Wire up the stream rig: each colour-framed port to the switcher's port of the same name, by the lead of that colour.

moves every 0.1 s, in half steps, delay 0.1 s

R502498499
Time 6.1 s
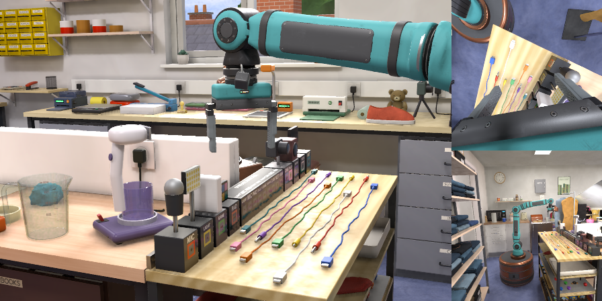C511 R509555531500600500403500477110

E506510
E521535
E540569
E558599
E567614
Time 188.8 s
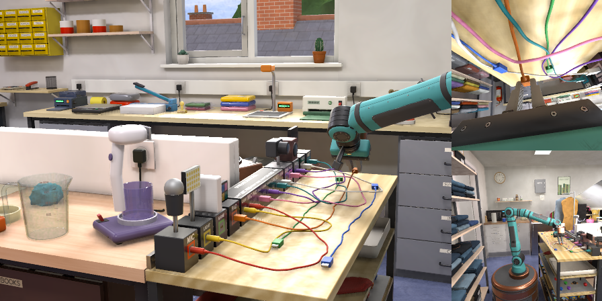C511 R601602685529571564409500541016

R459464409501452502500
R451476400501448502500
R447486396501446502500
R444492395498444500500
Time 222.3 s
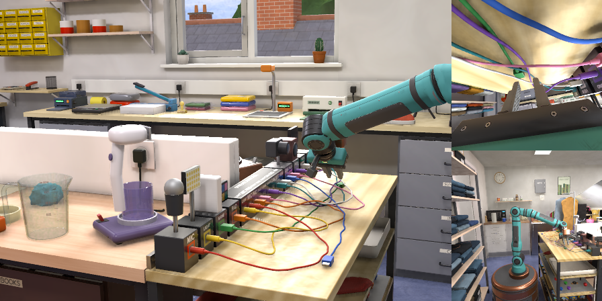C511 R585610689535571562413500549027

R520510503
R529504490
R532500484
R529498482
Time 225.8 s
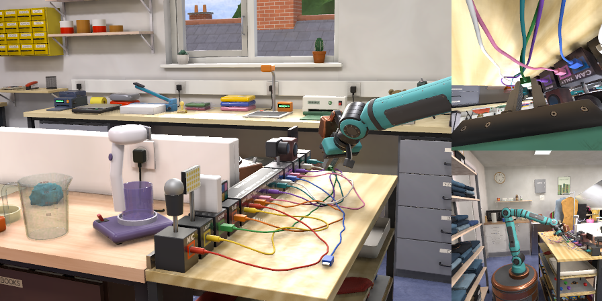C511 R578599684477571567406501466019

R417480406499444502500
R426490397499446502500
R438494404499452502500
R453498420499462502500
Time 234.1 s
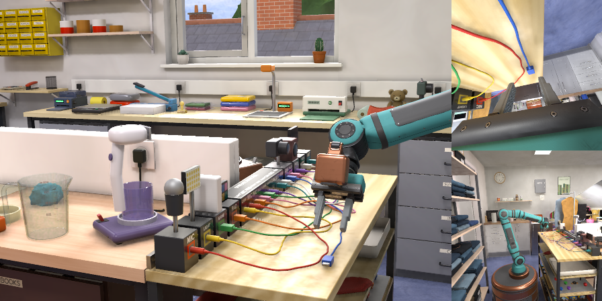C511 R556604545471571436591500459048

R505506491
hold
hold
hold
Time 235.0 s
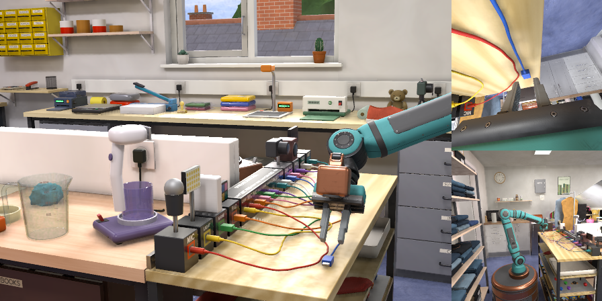C511 R555609539473571435592500462028

R489536472
R496528484
R499518492
hold
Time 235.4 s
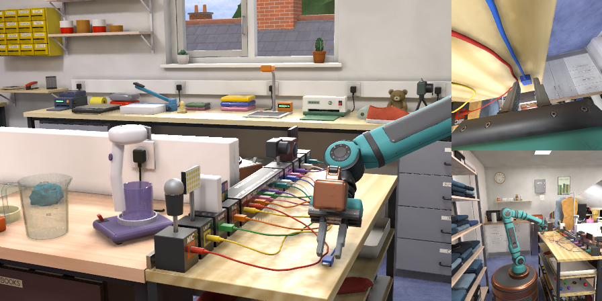C511 R553615534474571435593500463028

R502504499
hold
R502504499499500498472
hold
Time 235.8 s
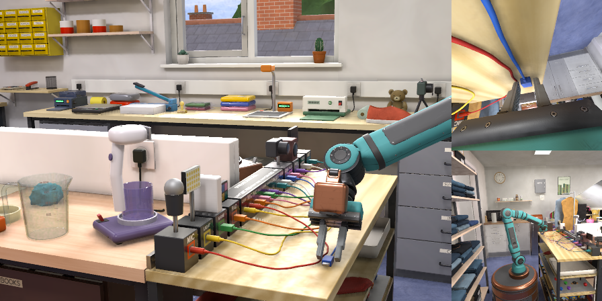C511 R553616534473571435593501463028

hold
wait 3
R504482500500504500500
R505458507502510499500
R505430524502520499500
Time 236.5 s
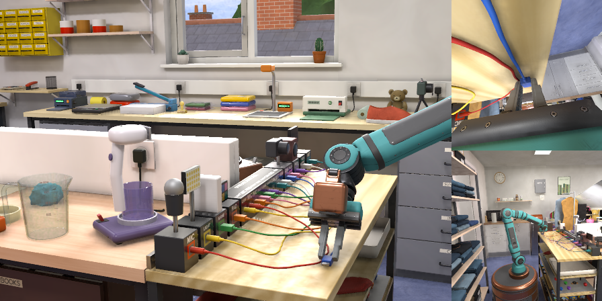C511 R552615534473570434593500462019

R506412545500528500500
R503420575500538500500
R501438600500546500500
R499462617500550500500
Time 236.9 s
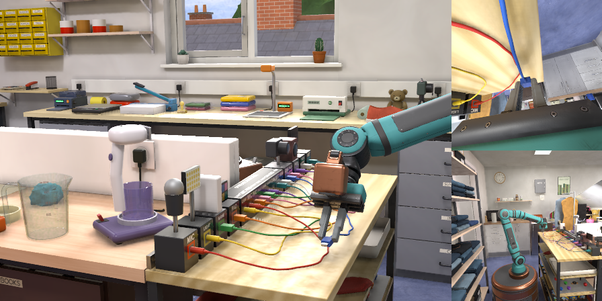C511 R553605540466571438587500451019

R497476625501552502500
R496484630501554502500
R495488633501554502500
R495490636503554500500
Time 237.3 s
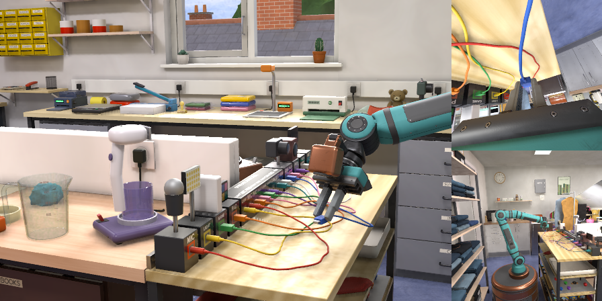C511 R552600558451570449572499430019

R496492636503554500500
R496494636503554500500
R496494635502554501500
R496496636502554501500
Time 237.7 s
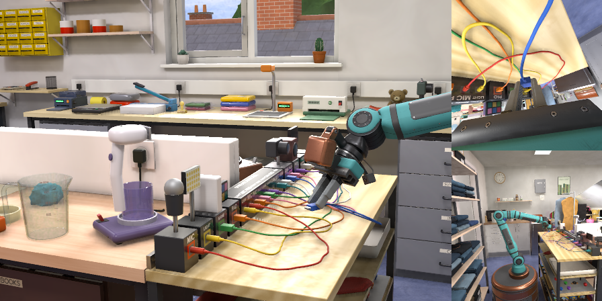C511 R552598578439571464550499413019

R497496636502552501500
R497498637503554499500
R496500635503554499500
R497502635502554500500
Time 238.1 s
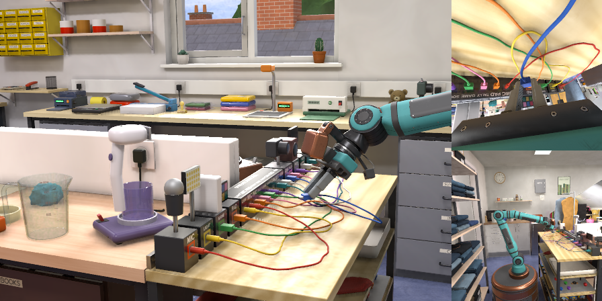C511 R551598599431570482524499403019

R499502636502554500500
R498504637500554500500
R497504636500554500500
R495508638502552500500
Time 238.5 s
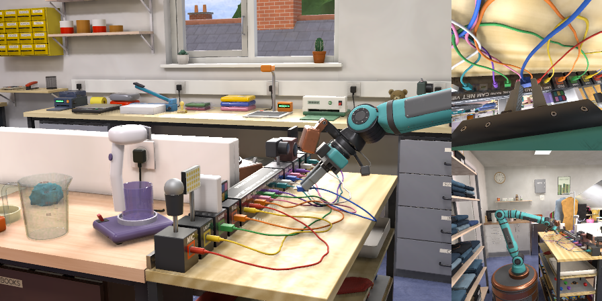C511 R550598619429571502496499400019

R490512636502552500500
R479524621502544500500
R468534598502536500500
R463540570502524499500
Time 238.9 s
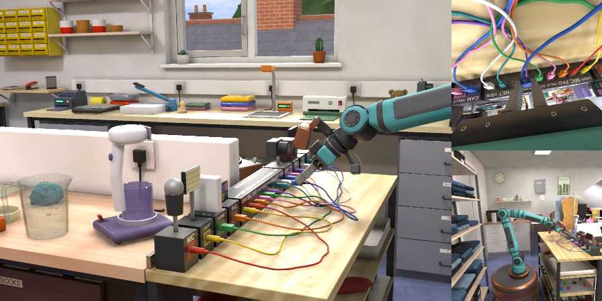C511 R549600640432571520470499405019

R465538545
R473530524
R481520512
hold
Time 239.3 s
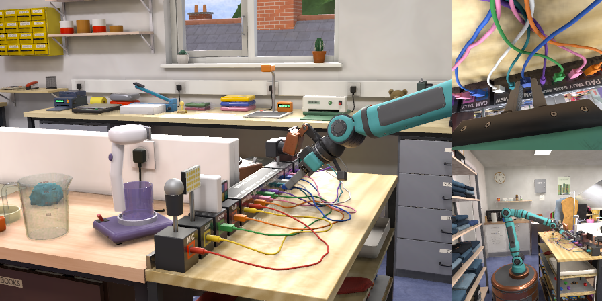C511 R543606649435571528460500408019

R496504502
hold
hold
hold
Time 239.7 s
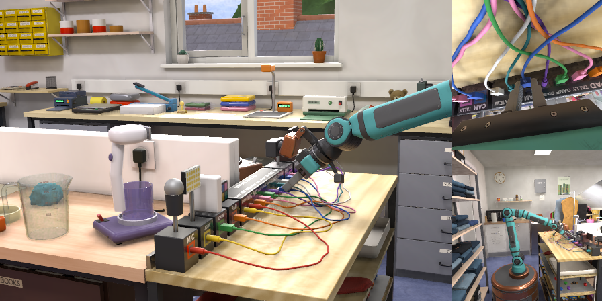C511 R542608650435571528460500408019

hold
R494496502501500502500
R489494505
R485494506
R487496506
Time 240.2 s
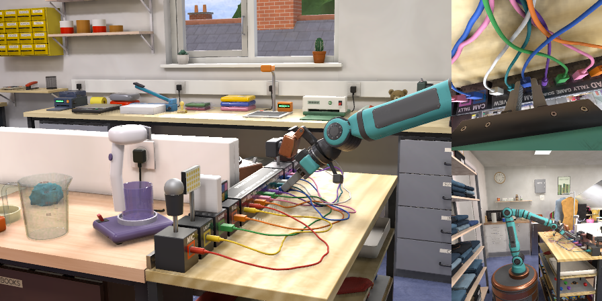C511 R541607650435570528460500408019

R489496505
R491496504
R487498506501500502500
R483498507
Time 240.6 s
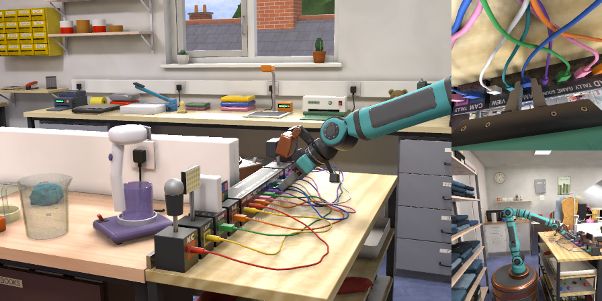C511 R539607651435570528460500408019

R478498510502500504500
R474498511
R474500511
hold
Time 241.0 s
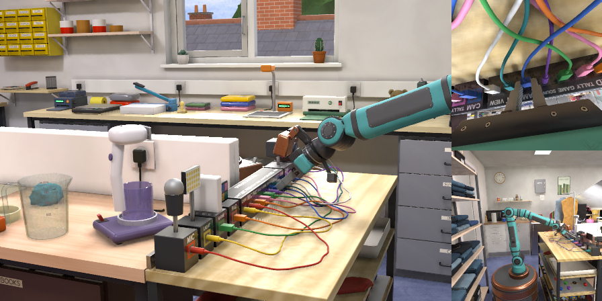C511 R537607652435571528461500408019

R493498503
R502498499501500502500
R504498498
hold
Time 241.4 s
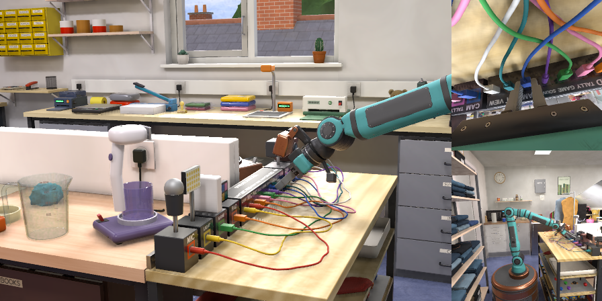C511 R537607652435571528460500408019

hold
hold
R502498499502502499510
R502498499502500499508
hold
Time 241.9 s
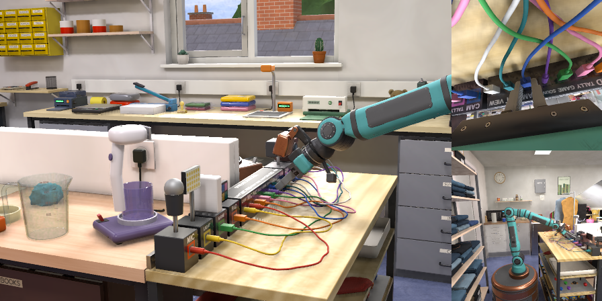C511 R537607652435570528460500408024

hold
hold
hold
R511478495
R519456489
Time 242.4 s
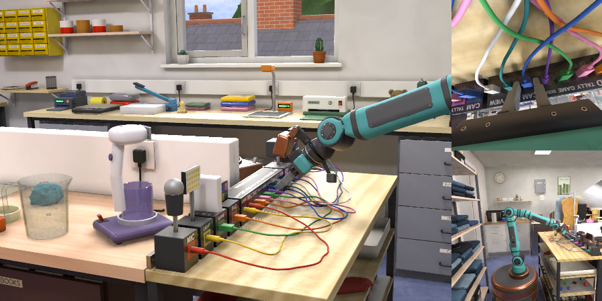C511 R537607652435570528460500408027

R536428478
R552410464500500500533
R567404449
R580404437
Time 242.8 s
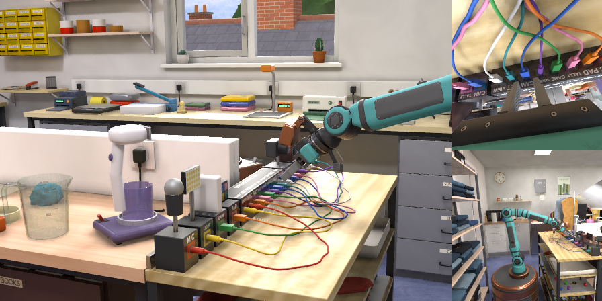C511 R542598649435570528460500408039

R586408426
R590412422
R592414419
R592416419
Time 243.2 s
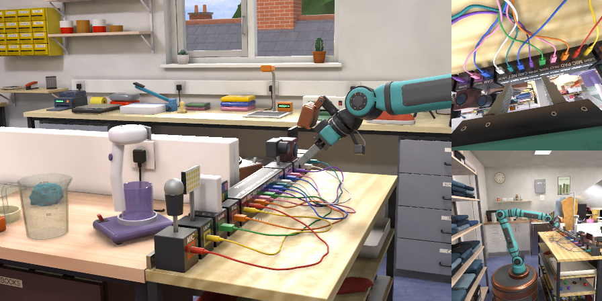C511 R555584638435570528460500408060

R591416419
R591416417
R592416416
R591416417
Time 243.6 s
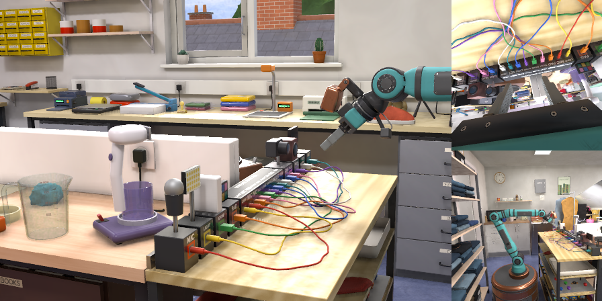C511 R569571626435570528460500408060

R585422424
R577430432
R561442445
R545458459
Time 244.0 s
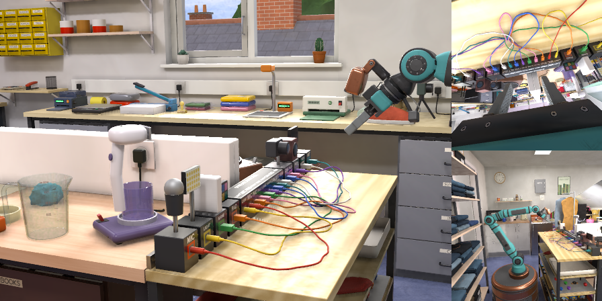C511 R582559614435570529460500408060

R528474475
hold
hold
hold
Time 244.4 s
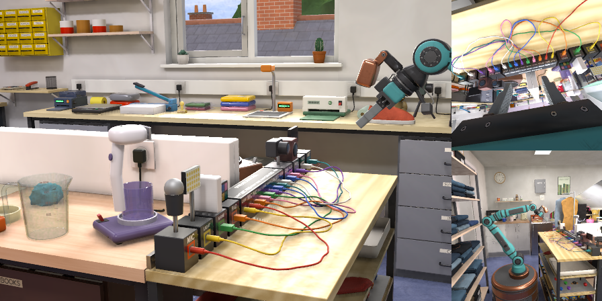C511 R586555610435570528460500408060

R499498498
hold
hold
hold
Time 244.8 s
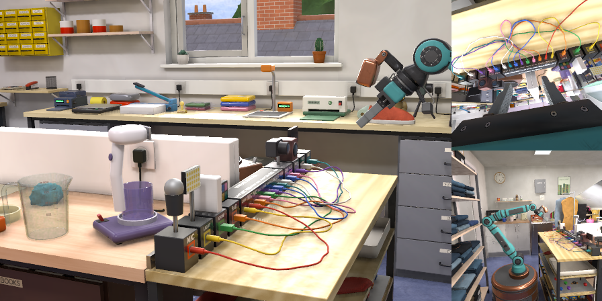C511 R586555610435570528460500408060

hold
hold
hold
hold
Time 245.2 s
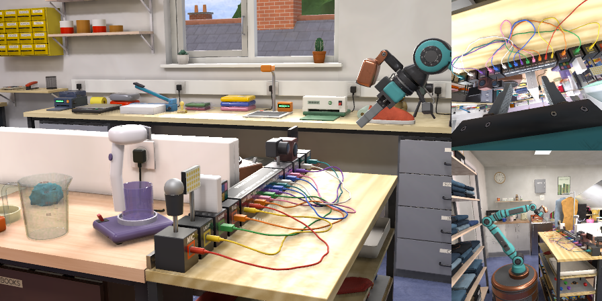C511 R586555610435570528460500408060

done
